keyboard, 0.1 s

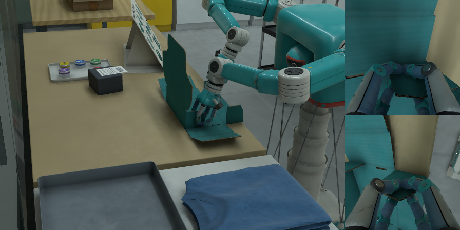R 187 769 1810, -39 91 -12, 82 29 -49, 3, tips 0 -8 122, 8 0 122, 0 8 121, -8 0 122. L 117 803 1544, -31 95 -9, -44 -22 -87, 4, tips 0 9 121, 8 0 121, 0 -8 121, -8 0 121. Base. Camera 1629, 1 45 89, 100 -2 0

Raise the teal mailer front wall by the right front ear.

R> a4 r2 s1 i1 l4 x3 L> d1 f1 x4
